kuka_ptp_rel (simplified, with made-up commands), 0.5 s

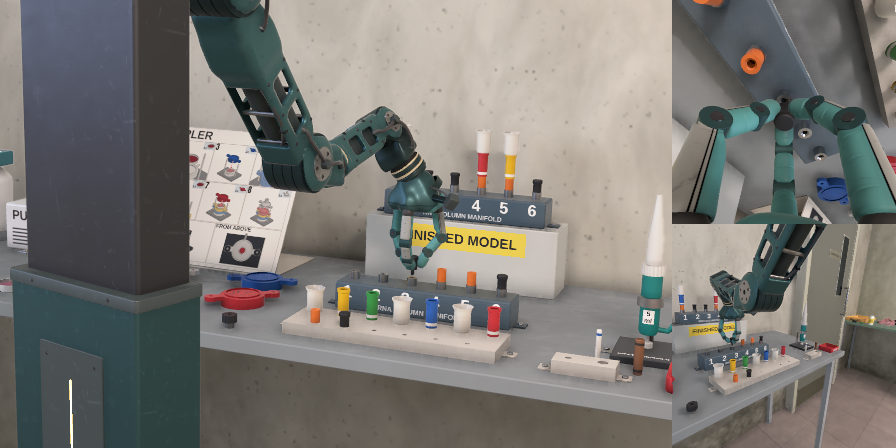R joints -8 32 71 -31 -78 -128, 601 16 95, 0 0 -100, -72 70 0, 10, tips 0 -13 151, 12 7 151, -11 6 151. Torso joints 787. Base. Camera -1019 -1038 551, 78 59 -20, 61 -79 3

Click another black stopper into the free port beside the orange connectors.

PTP_REL {A1 0.09, A2 -0.35, A3 -3.65, A4 -0.47, A5 3.43, A6 2.07}
GRIP(16.8)
SET_thumb({thumb_x 0.0, thumb_y 2.1, thumb_z -1.5})
SET_index({index_x -2.5, index_y -1.5, index_z -3.0})
SET_middle({middle_x 2.6, middle_y -1.5, middle_z -3.0})
